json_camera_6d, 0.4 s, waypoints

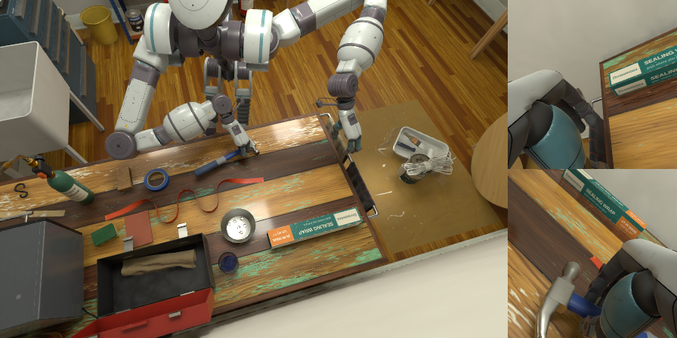R -57 -97 1314, 1 48 88, 52 75 -42, 17, tips 21 39 153, 29 77 154, 5 77 154. L 365 -107 1137, 0 44 90, -53 -76 37, 56, tips 21 -20 153, 30 -96 155, 6 -96 154. Base. Camera 1192, 0 -44 -90
{"right": {"position": [-0.057, -0.097, 1.314], "rotation": [0.856, -0.460, 0.237, 0.518, 0.748, -0.415], "gripper": 0.017, "thumb": [0.021, 0.039, 0.153], "index": [0.029, 0.077, 0.154], "middle": [0.005, 0.077, 0.154]}, "left": {"position": [0.365, -0.107, 1.137], "rotation": [-0.847, 0.477, -0.235, -0.532, -0.761, 0.372], "gripper": 0.056, "thumb": [0.021, -0.020, 0.153], "index": [0.030, -0.096, 0.155], "middle": [0.006, -0.096, 0.154]}, "base": [0.000, 0.000, 0.000]}

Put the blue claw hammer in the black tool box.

{"right": {"position": [-0.069, -0.079, 1.273], "rotation": [0.856, -0.460, 0.236, 0.517, 0.748, -0.416], "gripper": 0.003, "thumb": [0.025, 0.075, 0.138], "index": [0.029, 0.053, 0.145], "middle": [0.006, 0.066, 0.149]}, "left": {"position": [0.364, -0.107, 1.137], "rotation": [-0.847, 0.478, -0.234, -0.532, -0.764, 0.366], "gripper": 0.057, "thumb": [0.021, -0.020, 0.153], "index": [0.030, -0.096, 0.155], "middle": [0.006, -0.096, 0.154]}, "base": [0.001, 0.000, 0.000]}
